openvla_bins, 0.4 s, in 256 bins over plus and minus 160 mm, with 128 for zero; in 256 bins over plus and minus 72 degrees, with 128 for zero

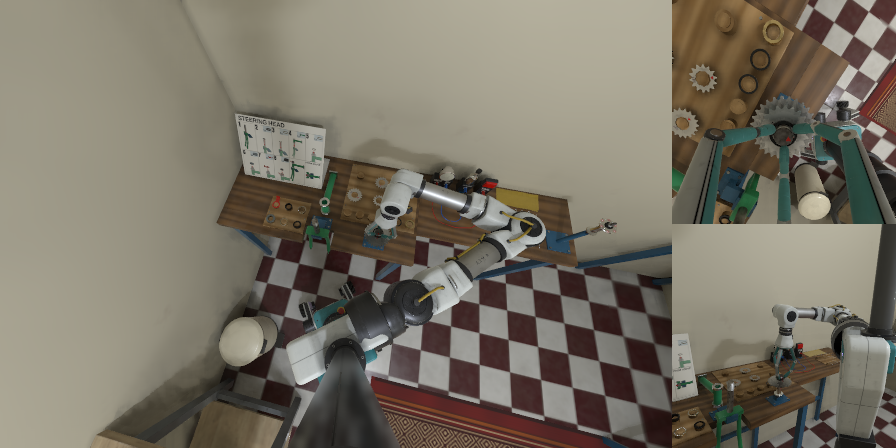R 179 34 938, 1 36 93, -22 91 -35, 31, tips 0 -22 199, 19 11 199, -19 11 199. Base. Camera 1783, 0 -36 -93

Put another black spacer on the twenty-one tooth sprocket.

129 128 127 128 128 128 51 128 124 128 133 131 129 123 130 129 128 128 128
